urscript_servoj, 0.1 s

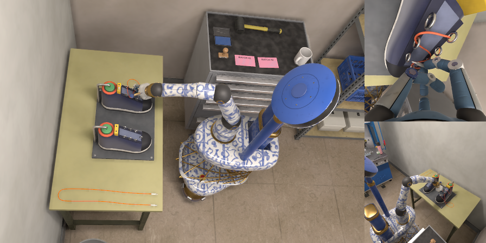R joints -16 19 -25 100 -21 40 100, 588 -128 140, 35 -39 -85, -12 -92 38, 14, tips 0 28 100, 8 1 134, -8 1 134. Torso joints 402. Base. Camera 627 930 1962, -14 -44 -89, -99 -2 17
servoj([-0.2858, 0.3338, -0.4342, 1.7462, -0.3602, 0.6987, 1.7510])
rq_move(230)
set_thumb([0.000, 0.028, 0.100])
set_index([0.008, 0.001, 0.134])
set_middle([-0.008, 0.001, 0.134])
set_torso([0.402])
set_base([0.000, 0.000, 0.0000])

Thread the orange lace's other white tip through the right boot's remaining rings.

servoj([-0.2815, 0.3564, -0.4254, 1.7297, -0.3365, 0.7087, 1.7611])
rq_move(255)
set_index([-0.003, 0.000, 0.128])
set_middle([0.003, 0.000, 0.128])
set_base([0.000, 0.000, 0.0002])
